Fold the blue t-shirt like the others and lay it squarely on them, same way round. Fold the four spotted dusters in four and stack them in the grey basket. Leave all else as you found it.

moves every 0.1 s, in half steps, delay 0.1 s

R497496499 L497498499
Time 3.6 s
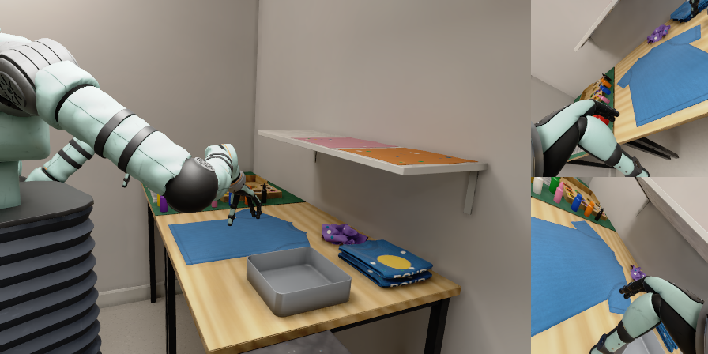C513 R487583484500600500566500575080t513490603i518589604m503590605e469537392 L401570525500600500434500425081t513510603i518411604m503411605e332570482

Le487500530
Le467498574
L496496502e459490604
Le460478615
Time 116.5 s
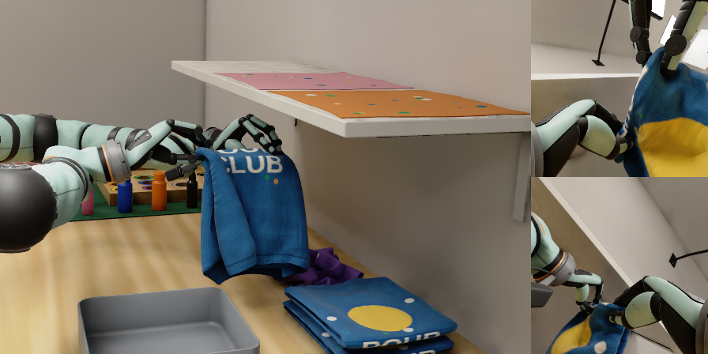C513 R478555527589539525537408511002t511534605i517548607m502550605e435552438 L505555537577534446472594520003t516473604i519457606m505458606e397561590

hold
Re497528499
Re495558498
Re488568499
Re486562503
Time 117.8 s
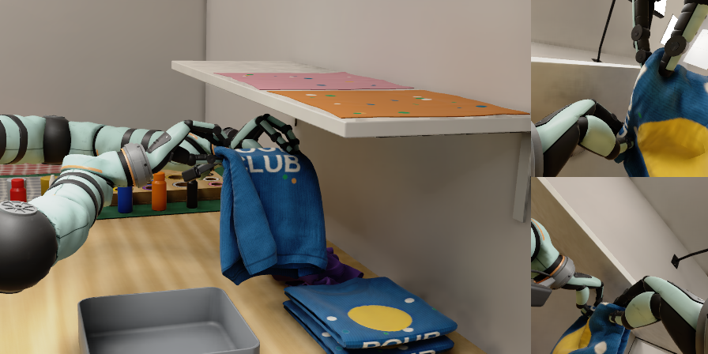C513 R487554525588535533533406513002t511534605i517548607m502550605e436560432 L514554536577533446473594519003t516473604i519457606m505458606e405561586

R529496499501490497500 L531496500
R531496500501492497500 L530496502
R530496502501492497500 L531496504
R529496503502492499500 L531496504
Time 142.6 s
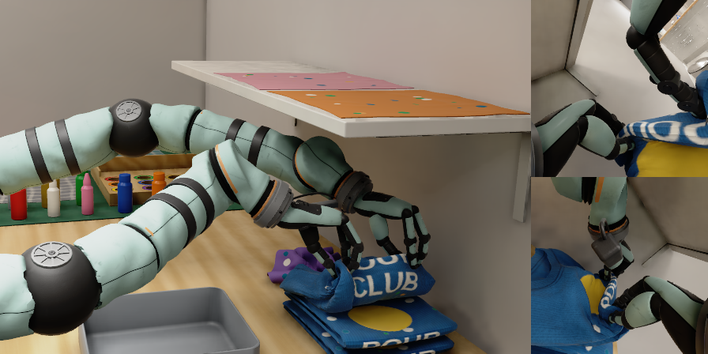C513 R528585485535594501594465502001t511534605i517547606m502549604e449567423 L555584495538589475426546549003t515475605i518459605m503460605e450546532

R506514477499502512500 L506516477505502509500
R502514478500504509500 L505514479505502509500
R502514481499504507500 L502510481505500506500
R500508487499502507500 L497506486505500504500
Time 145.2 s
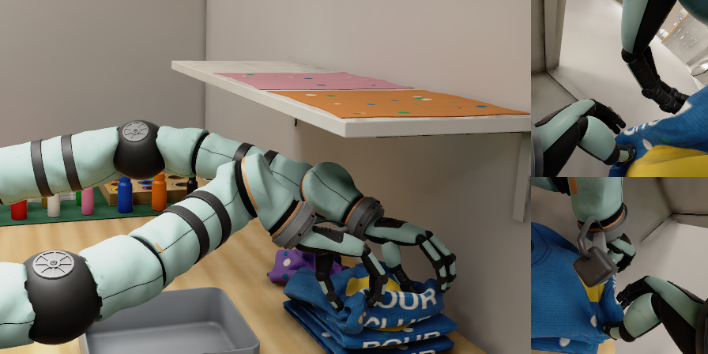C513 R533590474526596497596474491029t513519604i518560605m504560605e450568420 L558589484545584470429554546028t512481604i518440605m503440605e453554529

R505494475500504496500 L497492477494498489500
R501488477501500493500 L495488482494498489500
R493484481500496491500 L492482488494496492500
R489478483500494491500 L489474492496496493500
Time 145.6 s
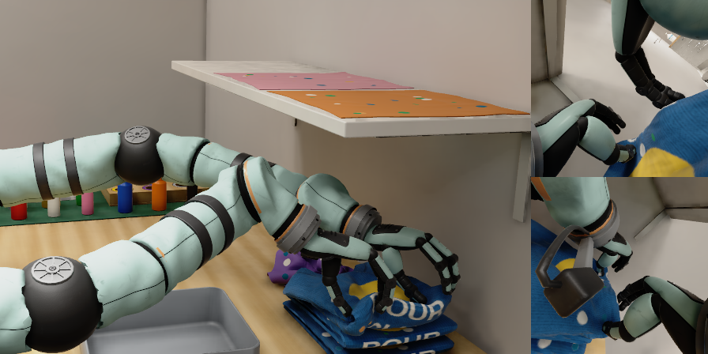C513 R534589469531595497595469490029t513519604i518560605m504560605e452570414 L559587480552579468433561542028t512481604i518440605m503440605e453555531

R487476489500492491500 L488472495496498493500
R486474491500490491500 L488472499497498495500
R489474492499492494500 L489476501498498496500
R491472491499494494500 L489474501498498496500
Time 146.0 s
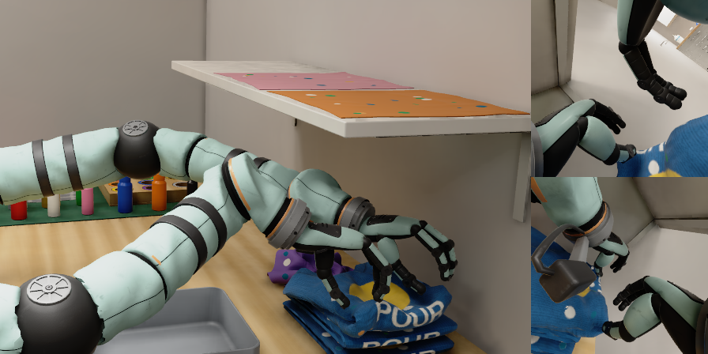C513 R532584467537593499593463496028t513519604i518560605m504560605e453570408 L557582479556576467435565539028t512481604i518440605m503440605e451552534

R492474493501494493500 L489476506498498496500
R493480495500496496500 L489480506
R494486497499496498500 L490486503499500498500
R491490496 L487488505
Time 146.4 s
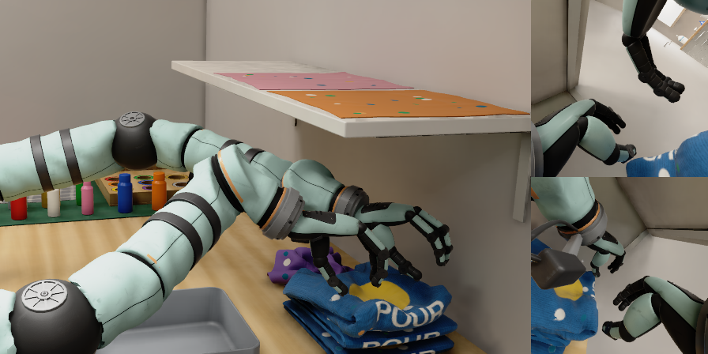C513 R531579466541591500591459500028t513519604i518560605m504560605e453570405 L556578480558574467436567537028t512481604i518440605m503440605e450550537

R485494492500496500500 L480490508500498500500
R473492487500492500500 L465486520501496502500
R464488483500490500500 L452484529501496502500
R461488482500488500500e500506457 L447482532501496502500
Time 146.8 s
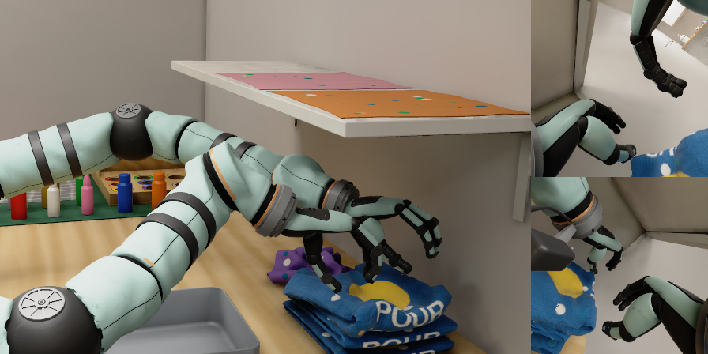C513 R528578464541591501591459504028t513519604i518560605m504560605e454571399 L550577484558575468435567536028t512481604i518440605m503440605e445545544

R462492484500488500500 L447484532502496504500
R465494484501488502500 L447486532502496504500
R466494486501488502500 L448488534501496502500
R467494488500488500500 L448490534501494502500
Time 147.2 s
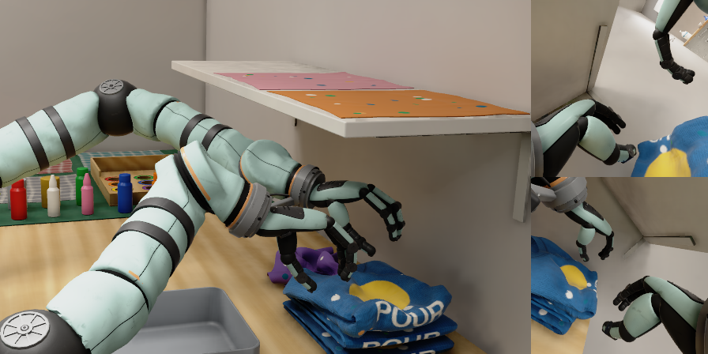C513 R520577461541591506590459512028t513519604i518560605m504560605e453573390 L539574492559575470433566534028t512481604i518440605m503440605e436538554

R470494491500488500500 L445492533502494504500
R471494492501490502500 L445492533503496505500
R472496494499492503500 L447494532504494507500
R475498495499494503500 L448496534503492510500
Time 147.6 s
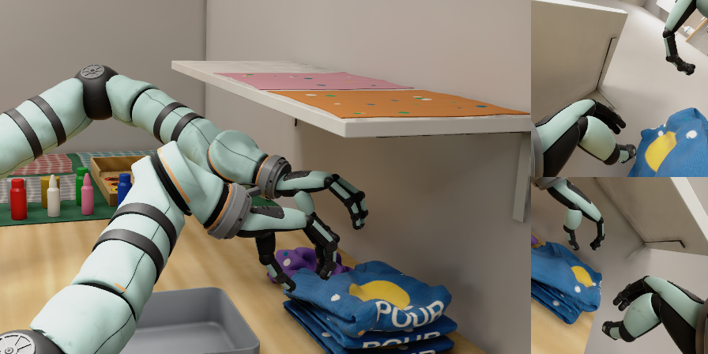C513 R514577460540591509589459520028t513519604i518560605m504560605e453574385 L528573500558577474430564532028t512481604i518440605m503440605e427533561

R477498494501494502500 L448496534503492510500
R476498497500494500500 L447496532505494509500e463492524
R476500497498494501500 L447498532505494509500e463502528
R477500499499494503500 L448498534503492510500e463506528
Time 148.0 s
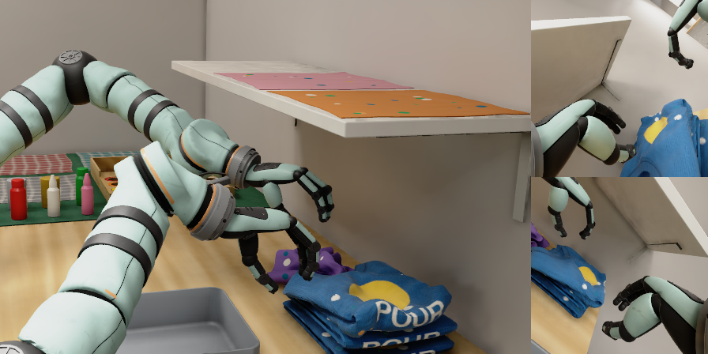C513 R509577459539592510588460524028t513519604i518560605m504560605e452575382 L516573508554581479424558529028t512481604i518440605m503440605e416531568

R478500498501494502500 L449498531503492510500e461510529
R479502499501494502500 L449500531505494509500e462518531
R482502500499494503500 L448502534505494509500e461528534
R483502502 L447500532502492508500e461534534
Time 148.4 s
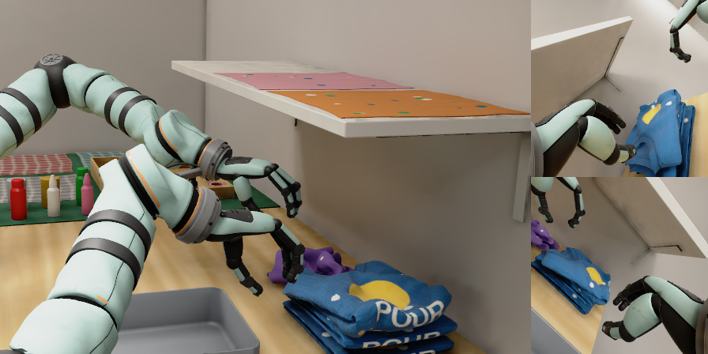C513 R504578460537592512588461528028t513519604i518560605m504560605e452575380 L505574515550585484419552526028t512481604i518440605m503440605e406536576

R483502502498496501500 L449504528502492508500e466538529
R488502502500494500500 L462502522504496507500e476530519
R493500499 L477500512503498505500e489518510
R496498497 L488498504
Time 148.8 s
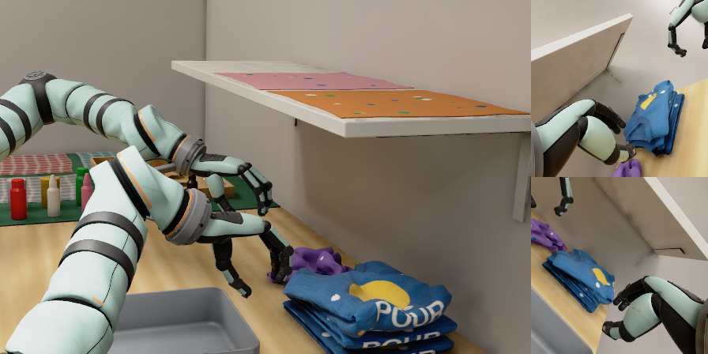C513 R502579460536592513587462532028t513519604i518560605m504560605e451576380 L496575522546588487415548523028t512481604i518440605m503440605e399543582

hold
R497498499
hold
hold
hold
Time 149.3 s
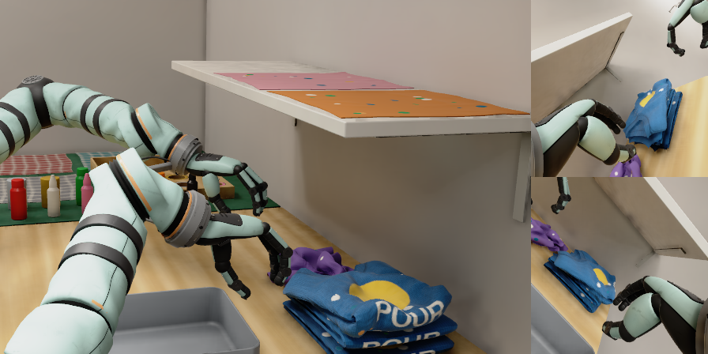C513 R502579460536592513587462532028t513519604i518560605m504560605e451576380 L495576522545588488415547523028t512481604i518440605m503440605e399543582

R497496499 L500496500
R500496500 L500494500
hold
hold
hold
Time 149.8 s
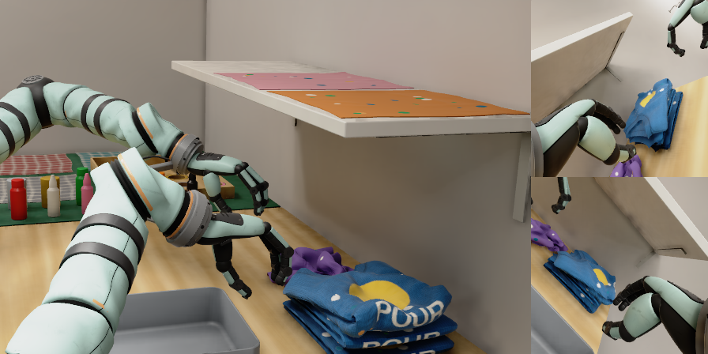C513 R502579461536592513587462532028t513519604i518560605m504560605e451576380 L495575522545588488415547523028t512481604i518440605m503440605e399543582

L507496496t500495500i500505500m500505500
L519496493501502497500t500490500i500510500m500511500
L536496486500504496500t500495500i500505500m500504500
L552498478498504496500t501491498i500505499m500502499e553480472
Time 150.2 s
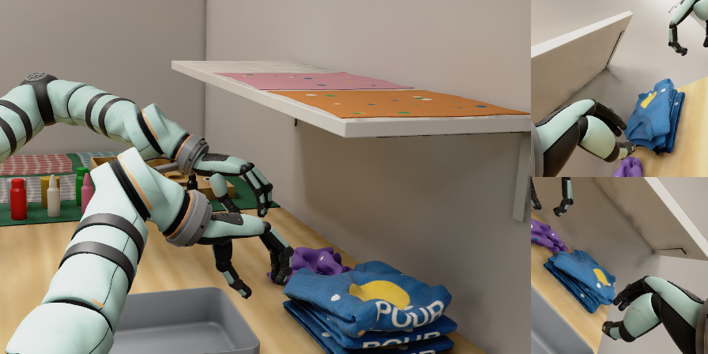C513 R502579461536592513587462532028t513519604i518560605m504560605e451576380 L500575521546588487416548524014t512474604i518447605m503448605e403540579

L559498474498504496500t500499500i500502500m500502500e560482469
L560498476499506494500t500498500i500504500m500504500e558486468
L558496477499506494500t500499501e556486464
L557496475497506495500t500499500i500502500m500501500e557490462
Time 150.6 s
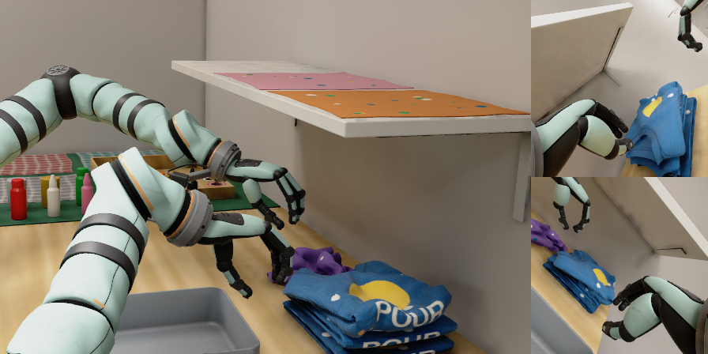C513 R502579461536592513587462532028t513519604i518560605m504560605e452576380 L514576515548586484418551527009t513472604i518451605m503450605e414537573

L559496474497506495500t501486495i500509496m500504498
L558498472499506494500t500499500i500501500m500501500
L556498473498504492500t500495498i500503499m500502499
L556498473499504494500t501488495i499508497m500504499
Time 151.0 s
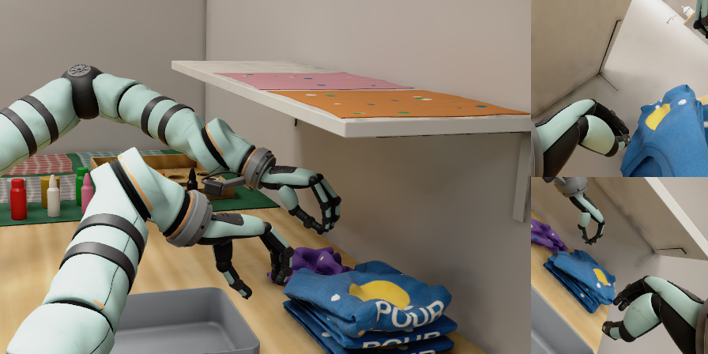C513 R502579461536592513587462532028t513519604i518560605m504560605e452576380 L527576509551584480421554530000t513466603i518454604m503452604e425537565

L558500472500506496500t500503502i500498501m500500501
L557504471500506496500t500504502i500498501m500498501
L554510470498506496500t500506502i500497501
L552514471498504496500m500499501
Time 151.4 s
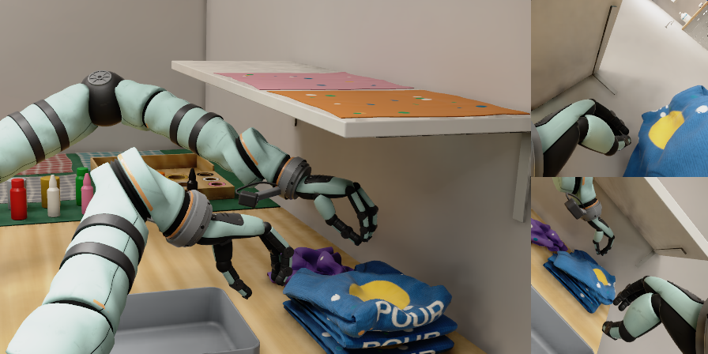C513 R502579461536592513587462532028t513519604i518560605m504560605e451576380 L540579503551583477424556533002t513467604i517453605m503452605e436538554

L551518472499504498500t500502501
L551522472501504497500
L550522470501504497500
L544526473499504498500
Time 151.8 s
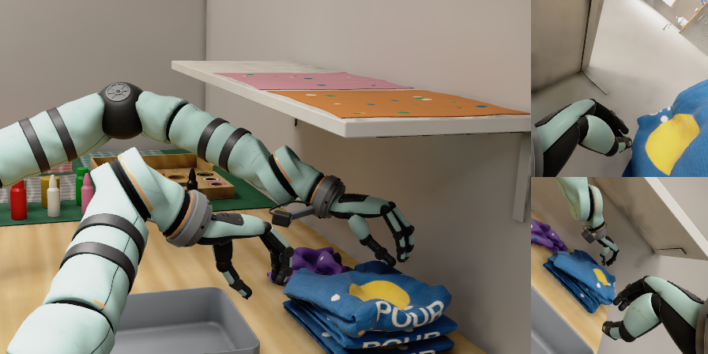C513 R502579461536592513587462532028t513519604i518560605m504560605e452576380 L552585497551583475426556536005t513469605i517452605m503452606e445541540

L532518479499504498500
L518510486
R496496500 L508504489501500497500
L503500489500500496500
